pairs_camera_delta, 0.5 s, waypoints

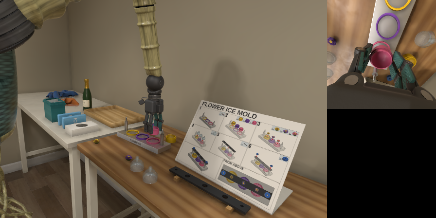R -51 96 1043, -5 97 25, 65 -16 74, 56. Base. Camera 451, 6 -97 -25

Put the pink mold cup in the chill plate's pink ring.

position x=+0 y=+7 z=+3 rotation rx=+0.1 ry=+0.0 rz=-0.3 grip=-8 | base forward=+0 left=+0 turn_left=+0.0
